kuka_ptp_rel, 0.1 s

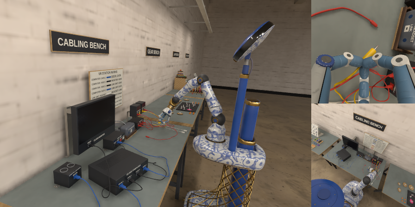R joints 22 24 0 113 52 44 -50, 542 -46 115, 37 43 -82, 93 -25 29, 0, tips 0 -8 133, 5 3 130, -7 7 133. Torso joints 529. Base. Camera 97 1527 702, 30 -92 -24, -95 -32 6

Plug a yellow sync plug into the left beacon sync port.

PTP_REL {A1 -0.85, A2 -0.71, A3 -0.47, A4 -0.33, A5 0.93, A6 -1.78, A7 3.68}
GRIP(5.6)
